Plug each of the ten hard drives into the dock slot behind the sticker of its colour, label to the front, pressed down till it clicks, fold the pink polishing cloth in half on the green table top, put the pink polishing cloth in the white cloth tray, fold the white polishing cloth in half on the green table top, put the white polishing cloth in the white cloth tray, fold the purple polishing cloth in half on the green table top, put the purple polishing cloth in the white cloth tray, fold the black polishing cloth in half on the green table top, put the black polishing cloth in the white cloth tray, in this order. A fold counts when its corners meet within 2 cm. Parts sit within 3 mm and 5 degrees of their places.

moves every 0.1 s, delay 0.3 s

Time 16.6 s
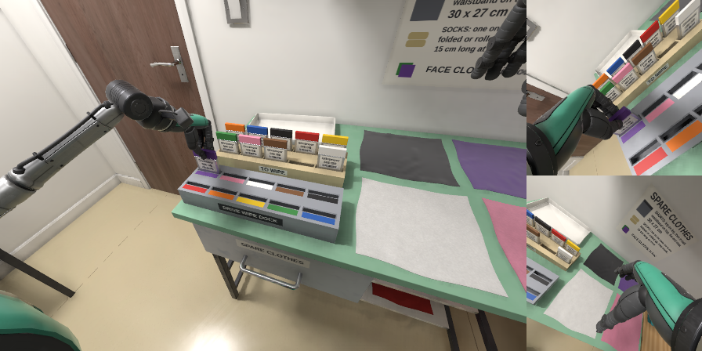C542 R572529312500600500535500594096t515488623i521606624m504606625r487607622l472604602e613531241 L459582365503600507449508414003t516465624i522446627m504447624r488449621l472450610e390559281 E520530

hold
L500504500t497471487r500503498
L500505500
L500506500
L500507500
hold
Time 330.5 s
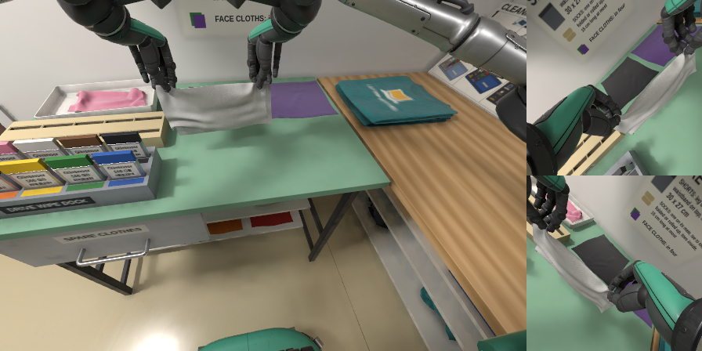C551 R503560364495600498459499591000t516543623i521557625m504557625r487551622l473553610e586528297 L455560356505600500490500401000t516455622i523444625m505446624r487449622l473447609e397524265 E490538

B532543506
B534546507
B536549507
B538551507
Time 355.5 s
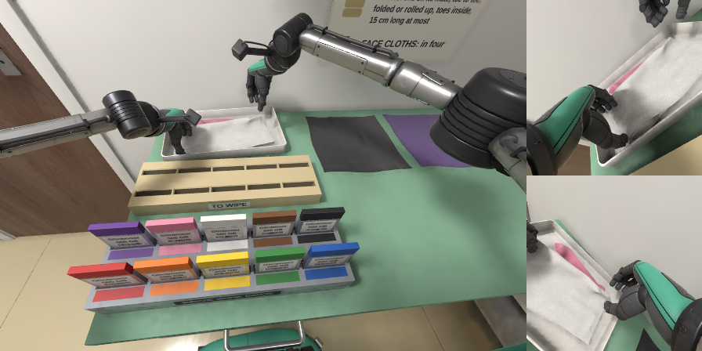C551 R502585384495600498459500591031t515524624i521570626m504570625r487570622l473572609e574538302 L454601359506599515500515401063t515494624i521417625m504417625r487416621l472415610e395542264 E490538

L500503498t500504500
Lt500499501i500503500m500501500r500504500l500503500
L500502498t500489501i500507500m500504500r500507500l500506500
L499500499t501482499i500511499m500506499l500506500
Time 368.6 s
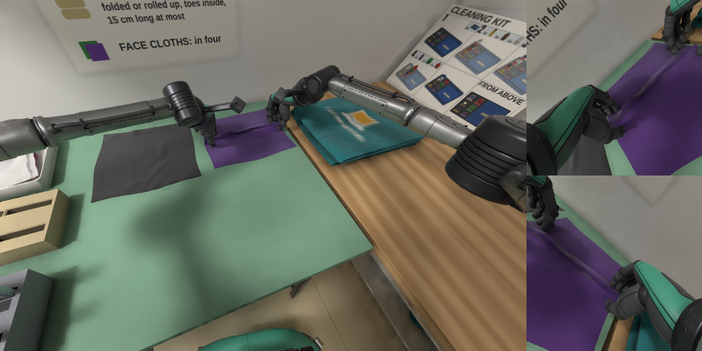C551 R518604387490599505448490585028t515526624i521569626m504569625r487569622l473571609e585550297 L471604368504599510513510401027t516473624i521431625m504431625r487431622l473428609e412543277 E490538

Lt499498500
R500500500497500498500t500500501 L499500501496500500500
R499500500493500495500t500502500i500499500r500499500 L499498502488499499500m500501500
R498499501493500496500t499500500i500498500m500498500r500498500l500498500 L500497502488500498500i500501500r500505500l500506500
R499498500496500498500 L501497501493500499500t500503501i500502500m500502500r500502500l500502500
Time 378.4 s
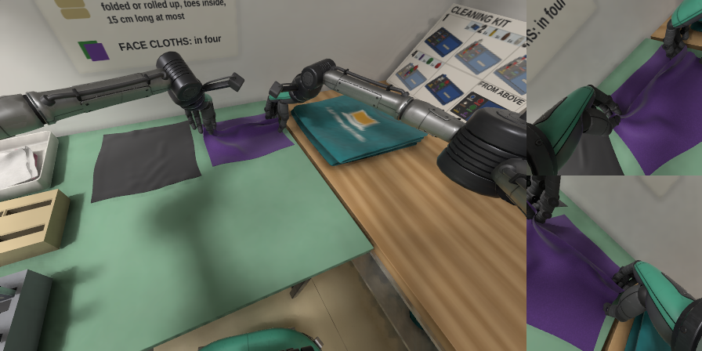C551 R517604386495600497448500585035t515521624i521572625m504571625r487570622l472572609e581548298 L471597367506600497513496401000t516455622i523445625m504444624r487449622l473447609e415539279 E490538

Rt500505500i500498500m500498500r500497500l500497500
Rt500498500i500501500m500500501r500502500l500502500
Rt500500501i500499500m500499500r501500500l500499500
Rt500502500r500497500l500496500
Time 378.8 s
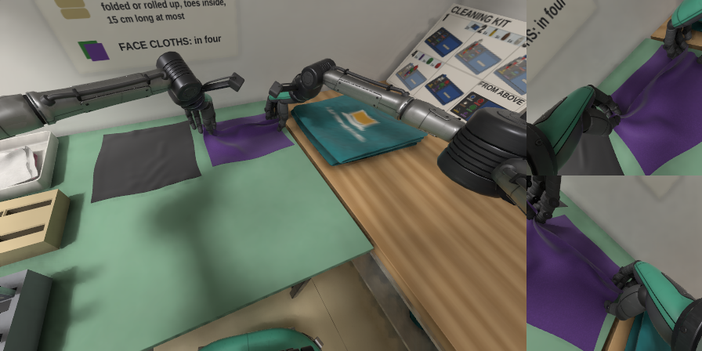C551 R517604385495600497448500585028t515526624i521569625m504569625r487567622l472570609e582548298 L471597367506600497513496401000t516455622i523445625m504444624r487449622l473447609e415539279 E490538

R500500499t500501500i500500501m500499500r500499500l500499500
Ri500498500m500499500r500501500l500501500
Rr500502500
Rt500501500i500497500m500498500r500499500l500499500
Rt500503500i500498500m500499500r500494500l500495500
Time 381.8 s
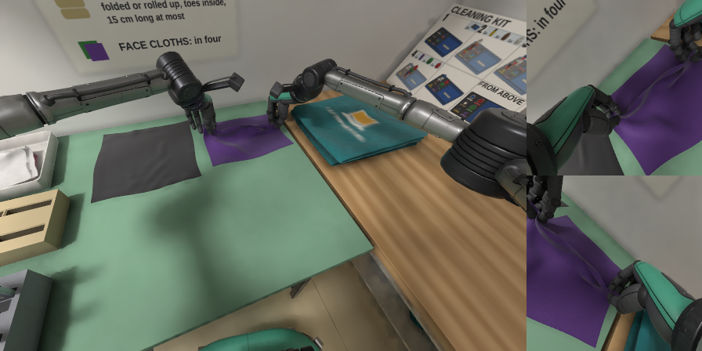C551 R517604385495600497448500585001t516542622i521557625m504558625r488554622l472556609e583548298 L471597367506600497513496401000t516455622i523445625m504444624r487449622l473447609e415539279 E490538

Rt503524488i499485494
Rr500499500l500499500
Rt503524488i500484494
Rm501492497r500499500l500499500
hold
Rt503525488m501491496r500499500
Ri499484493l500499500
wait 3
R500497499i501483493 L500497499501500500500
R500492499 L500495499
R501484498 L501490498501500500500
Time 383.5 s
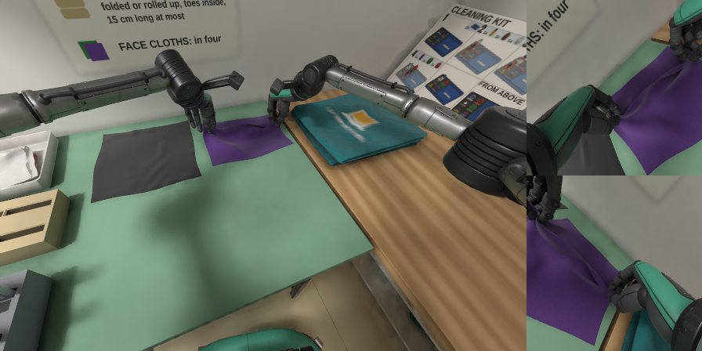C551 R518600384495600497448500585000t516542623i521556625m504558625r488552622l472553609e584546297 L471595367506600498513498401000t516455622i523445625m504444624r487449622l473447609e414538278 E490538

R500487499 L500492499501500500500
R500494499 L500496499
hold
hold
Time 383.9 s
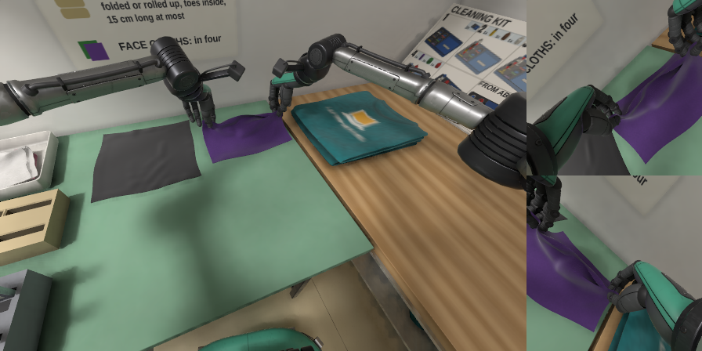C551 R518590383495600498448500585000t516542623i521556625m504558625r488552622l472553609e585542297 L472590366506600500513499401000t516455622i523445625m504444624r487449622l473447609e413536278 E490538

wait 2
R499495500 L500495500
R499490500 L499490500
R499483499 L498483500
R499478499 L498479500
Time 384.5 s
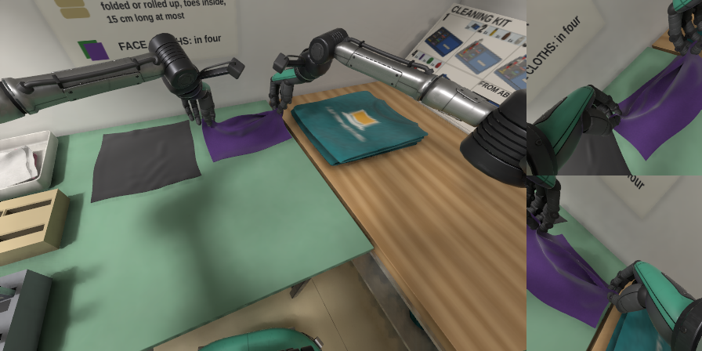C551 R518589383495600497448500585000t516542623i521556625m504558625r488552622l472553609e585542297 L472589366506600500513499401000t516455622i523445625m504444624r487449622l473447609e413536278 E490538

R498475500 L498475500e499487499
R498476500 L498475501e500486499
R498476499 L497476501
R499476499 L498477500
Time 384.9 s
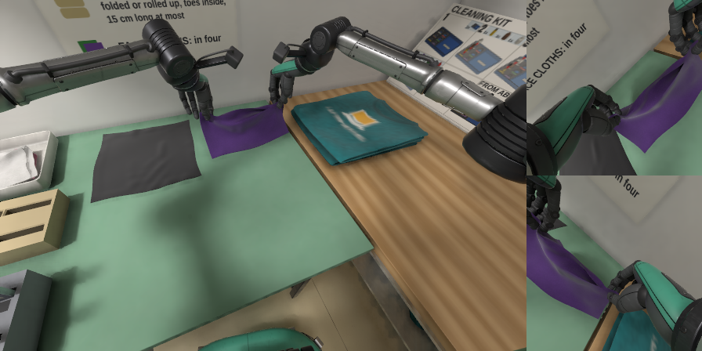C551 R518581383495600498448500585000t516542623i521556625m504558625r488552622l472553609e585539298 L471581366506600500513500401000t516455622i523445625m504444624r487449622l473447609e413532278 E490538

R499481500 L498481500
R500486500 L498486500
hold
R500497500 L500497500
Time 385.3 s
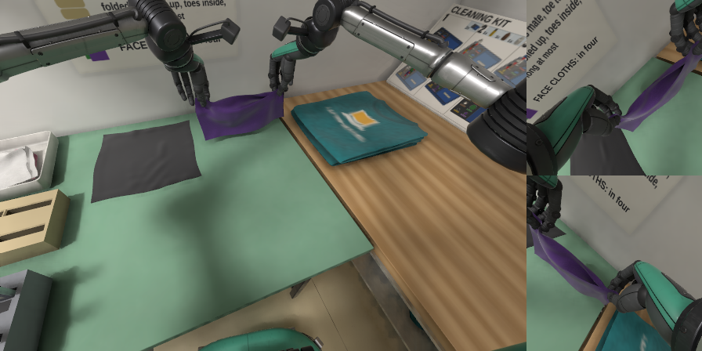C551 R517572383495600498448500585000t516542623i521556625m504558625r488552622l472553609e584536298 L470572367506600500513500401000t516455622i523445625m504444624r487449622l473447609e413528277 E490538

hold
hold
hold
hold
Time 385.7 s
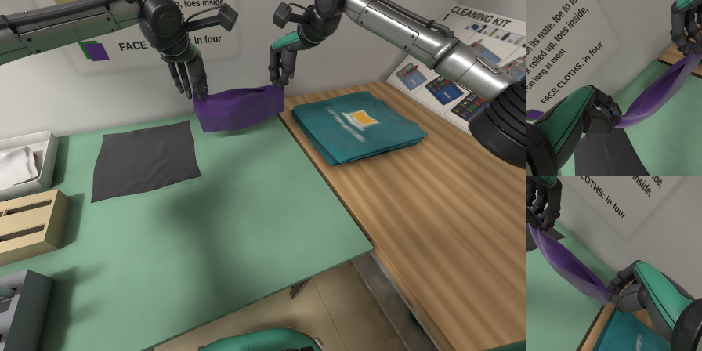C551 R517570383495600497448500585000t516542623i521556625m504558625r488552622l472553609e584535299 L469570367506600500513499401000t516455622i523445625m504444624r487449622l473447609e413528277 E490538

hold
hold
hold
hold
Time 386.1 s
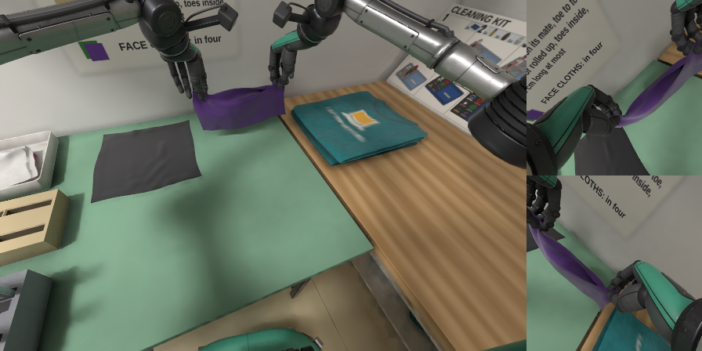C551 R517570383495600497448500585000t516542623i521556625m504558625r488552622l472553609e584535299 L469570367506600500513499401000t516455622i523445625m504444624r487449622l473447609e413528277 E490538

hold
R501505498 L501504498
R501510496 L502510496
R503516493 L503516493
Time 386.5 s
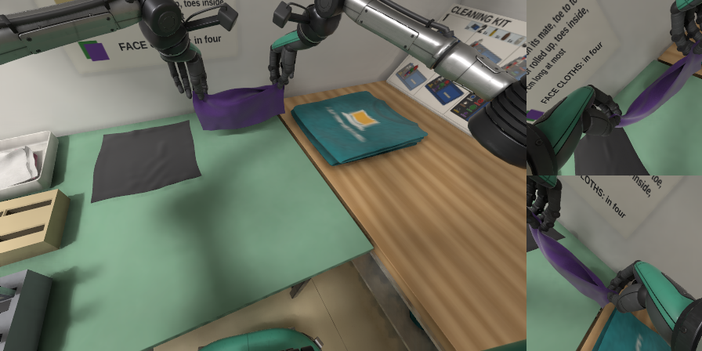C551 R517570383495600497448500585000t516542623i521556625m504558625r488552622l472553609e584535299 L469570367506600500513499401000t516455622i523445625m504444624r487449622l473447609e413528277 E490538

R503518491 L503518492
R504519489e512505495 L503519490
R504517488e513503494 L504518488
R505516487 L505517486
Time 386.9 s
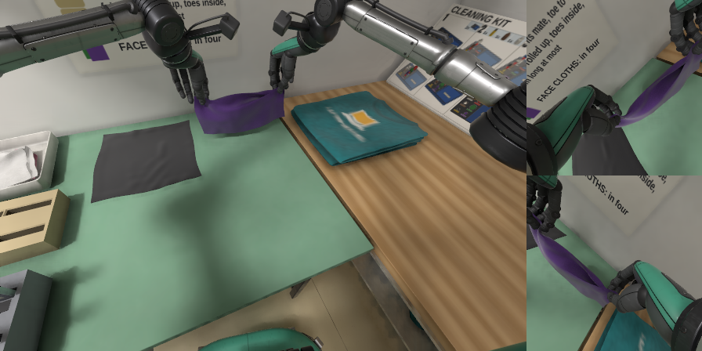C551 R518575381495600497448500585000t516542623i521556625m504558625r488552622l472553609e587538297 L470575365506600500513500401000t516455622i523445625m504444624r487449622l473447609e411530277 E490538

R506516485 L506515485
R506515485 L506514485e495502497
R505514484 L506515484
R506514484 L505515484
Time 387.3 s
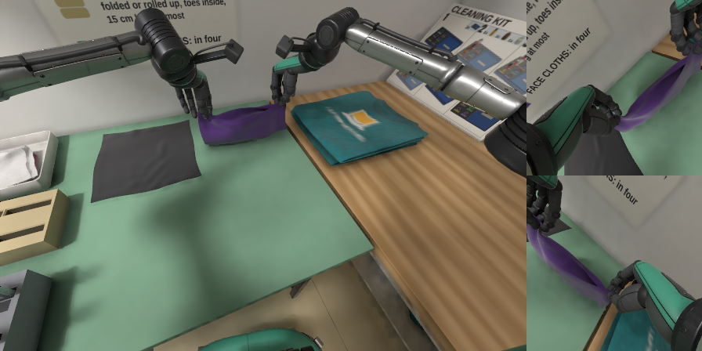C551 R519582376495600498448500585000t516542623i521556625m504558625r488552622l472553609e592539294 L472582360506600500513500401000t516455622i523445625m504444624r487449622l473447609e409533276 E490538

R506514484 L505514484
R506514484 L506514484
R506514484 L506514484
R506514484 L506514484
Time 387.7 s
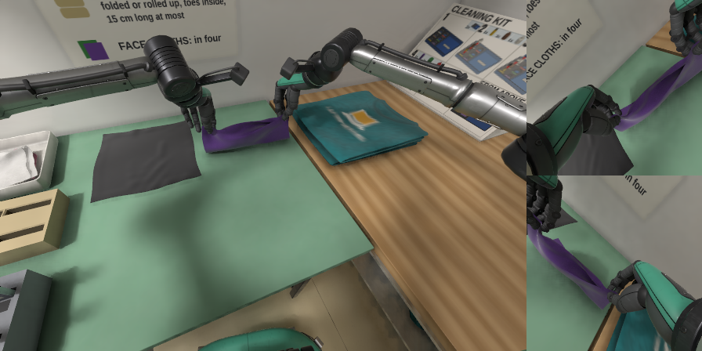C551 R521588370495600498448499585000t516542623i521556625m504558625r488552622l472553609e598542290 L474588353506600501513500401000t516455622i523445625m504444624r487449622l473447609e407534274 E490538

R506514484 L506514484
R506513483 L507514483
R506512483 L506512483e499502499
R506512483 L506512483
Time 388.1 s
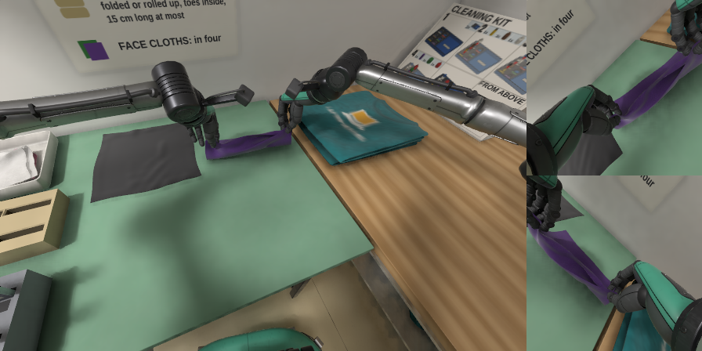C551 R524594363495600498448500585000t516542623i521556625m504558625r488552622l472553609e603544287 L477594347506600500513500401000t516455622i523445625m504444624r487449622l473447609e405537273 E490538

R506511483 L506511483
R506510485 L506510484
R504507488 L505507488
R502504493 L503504493
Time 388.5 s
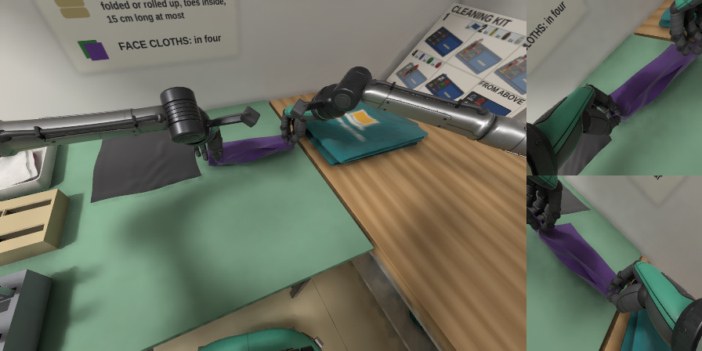C551 R527600355495600498448499585000t516542623i521556625m504558625r488552622l472553609e608545282 L479600339506600501513500401000t516455622i523445625m504444624r487449622l473447609e405539272 E490538

hold
R500500499
hold
hold
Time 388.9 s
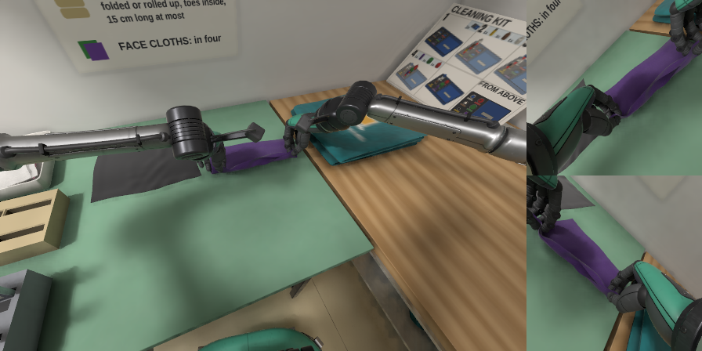C551 R528602352495600498448500585000t516542623i521556625m504558625r488552622l472553609e609545280 L481602335506600500513500401000t516455622i523445625m504444624r487449622l473447609e404540272 E490538

R501501499t502518492i499487495m500493497r500501500l500501500 L500500499t502484492i497512495m500505498r500499500l500499500
R501502498t500504499i499496499m500498499r500505500l500506500 L501502498t500498499i497503499m500501500r500495500l500495500
R501502497t499493501i500503500m500502500r500508500l501506500 L501502497t500510502i498496500m500496501r500493500l500492500
R501501497t499492501m500501500l500506500 L501501497t500510502i499497500m500497501r500494500
R501499496t499488501i500507500m500506500r500507500l500507500 L501499497t501515502i499492500m500493501r500492500l500492500
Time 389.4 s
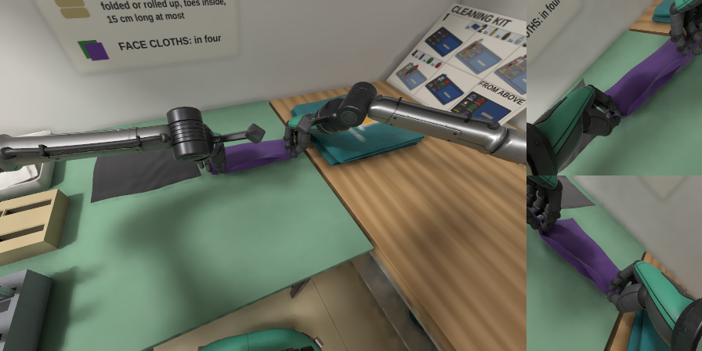C551 R528602352495600498448500585001t516542623i521557625m504558625r488553621l472555609e610545280 L481602335506600500513500401000t515456622i522444625m504444624r487447622l473445609e404540272 E490538

R501498496t500494501i500503500m500502500r500503500l500504500 L501498496t500506501i500497500m500498500r500496500l500497500
R501496497t500493500i500506500m500506500r500506500l500507500 L502496496t500507500i500494500m500494500r500493500l500493500
R502495497t500498500i500503500m500503500r500503500l500504500 L501495496t500501500i500498500m500498500r500497500l500498500
R501491497t500495500i500506500m500506500r500506500l500507500 L501492497t500505500i500494500m500493500r500493500l500494500
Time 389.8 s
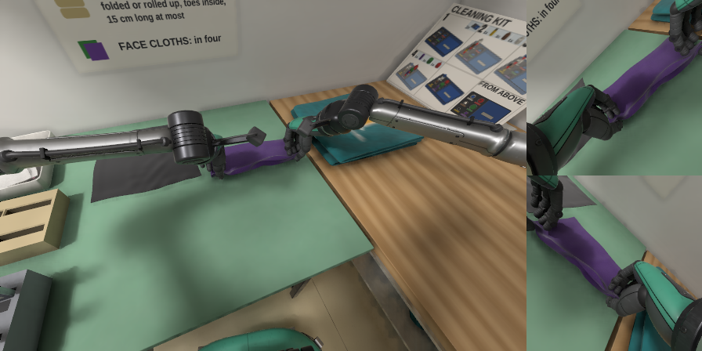C551 R528602350495600497448500585016t515531624i521562625m504562625r488562621l472564609e611545279 L481602334506600500513500401016t515469625i521438625m504438625r487438622l473436609e404540272 E490538

R501488498t500498500i500503500m500503500r500503500l500503500e501493500 L500489499t500502500i500498500m500498500r500498500l500498500
R499484501t500494500i500506500m500506500r500506500l500506500 L500484501t500506500i500494500m500494500r500494500l500494500
R499482504t500497500i500502500m500502500r500502500l500502500 L499482504t500502500i500498500m500498500r500498500l500498500e500489501
R497482508t500494500i500505500m500505500r500506500l500505500 L497481508t500506500i500494500m500494500r500494500l500494500
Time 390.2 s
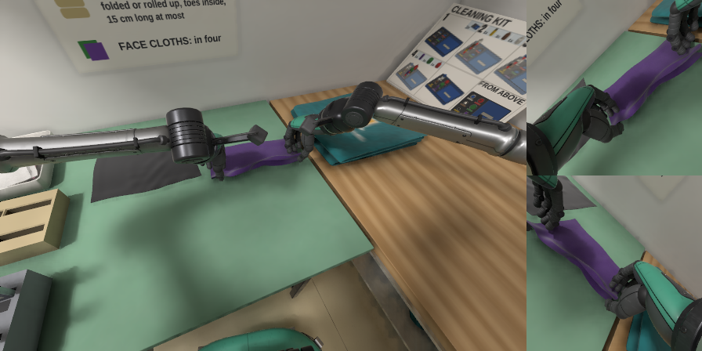C551 R529598349495600498448500585026t515526624i521568625m504568625r488568621l472570609e611544278 L481598333506600500513500401025t515473624i521433625m504433625r487432622l473431609e404539272 E490538

R496483510m500504500l500504500 L496483510t500505500
R497489507 L496489508l500496500
R498495503
L500499500
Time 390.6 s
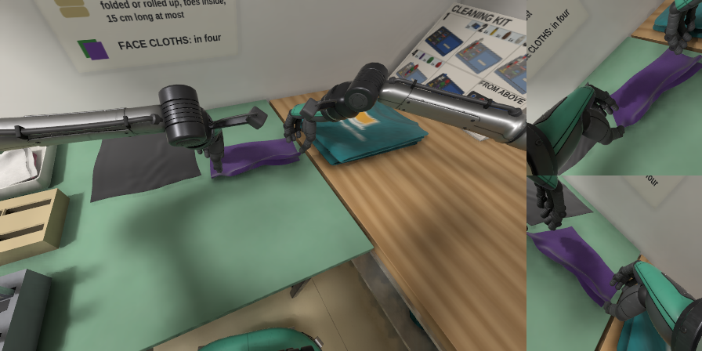C551 R528591352495600497448500585038t515520624i521573625m504573625r488574622l472576609e610542280 L480591336506600500513500401038t515479624i521427625m504427625r487426622l473424609e404535272 E490538

hold
hold
hold
hold
hold
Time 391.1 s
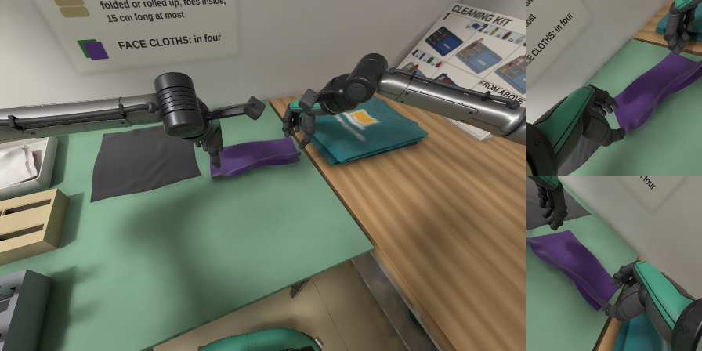C551 R527591353495600497448500585039t515520624i521574625m504574625r488575622l472577609e609541281 L480591336506600500513500401039t515480624i521426625m504426625r487426622l473423609e404535272 E490538

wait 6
R501503499501500500500t500497500i500503500m500503500r500502500l500503500 L500503498502500500500t500502500i500498500m500498500r500498500l500498500
R502507497502500501500t500496500i500505500m500504500r500504500l500504500 L500507496503500500500t500504500i500495500m500495500r500496500l500496500
R502513494502500502500t500496500 L501513492503500501500t500504500i500496500r500496500
R502516493502500502500 L501516491503500501500
R503515494503500501500 L501515492503500501500
R502511496503500501500 L500511494503500500500
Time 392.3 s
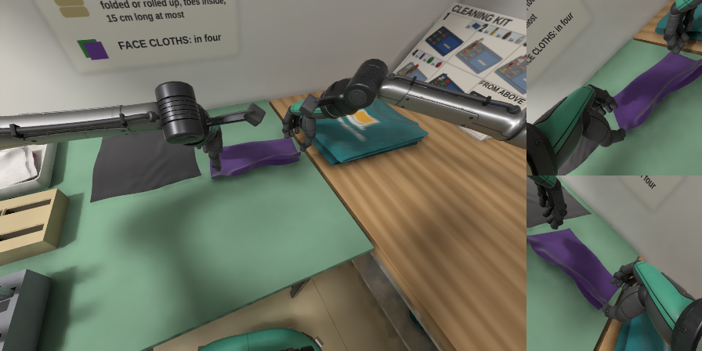C551 R528594352494600499448497585046t515516624i521578625m504578625r488578622l472580609e611542279 L480593335505600503513503401046t515483624i521422625m504422625r487422622l473420609e403536271 E490538

R501511497 L500512496
R500514499 L500514499e502502501
R500513500 L500512501e503502502
R500509500 L500508501
